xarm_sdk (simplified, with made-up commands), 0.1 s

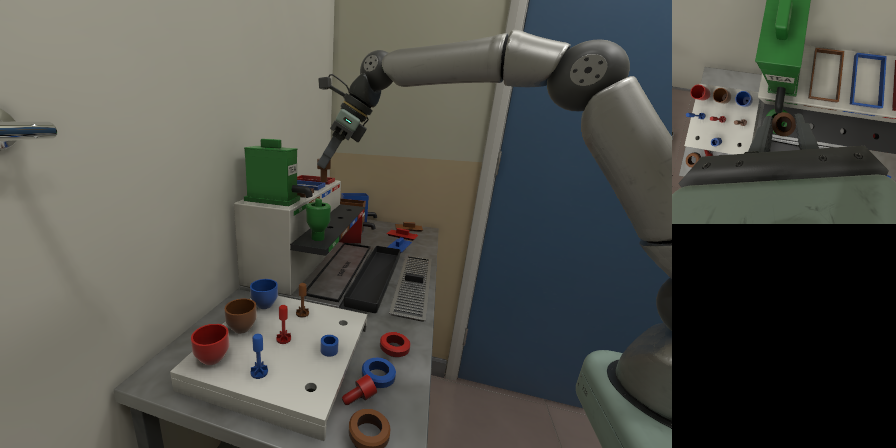R 694 -169 341, 49 10 -87, 23 -97 1, 31. Base. Camera 438 548 437, 28 -91 -31, -95 -31 3
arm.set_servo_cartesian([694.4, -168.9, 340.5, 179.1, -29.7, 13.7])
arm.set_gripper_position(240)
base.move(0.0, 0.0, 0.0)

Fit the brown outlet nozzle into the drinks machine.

arm.set_servo_cartesian([692.7, -202.4, 301.5, 179.6, -30.0, 15.0])
arm.set_gripper_position(1)
base.move(-0.2, 0.0, 0.0)
